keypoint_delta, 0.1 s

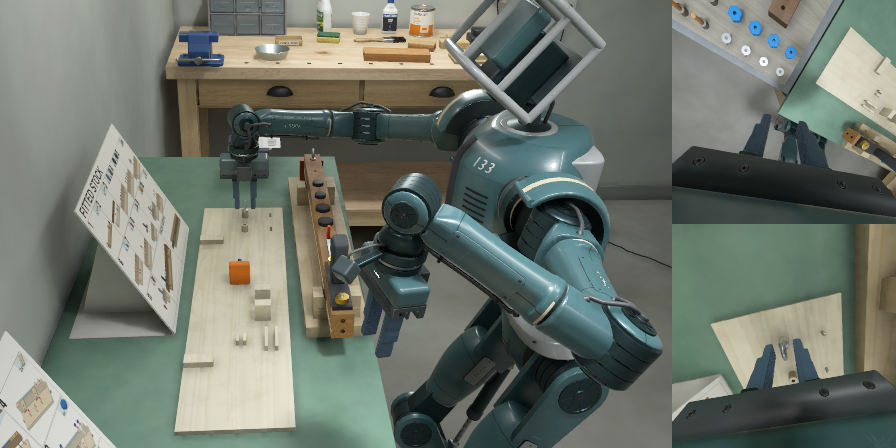R -190 826 1665, 0 100 0, 100 0 9, 26. L 75 620 855, -14 99 5, -38 -10 92, 36. Base. Camera 1733, 1 47 88, 100 -3 0

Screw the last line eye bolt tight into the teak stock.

R500500500526500502474500498 L500500500 B500500500
